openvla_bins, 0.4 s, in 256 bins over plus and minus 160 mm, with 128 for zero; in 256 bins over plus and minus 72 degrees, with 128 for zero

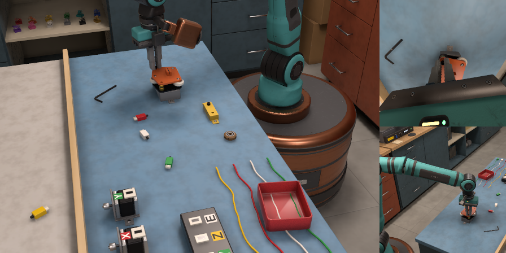R -101 -182 1370, 3 82 57, 86 -31 40, 9. Camera 698, -2 -82 -57

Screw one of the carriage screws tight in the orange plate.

128 128 128 130 195 175 0
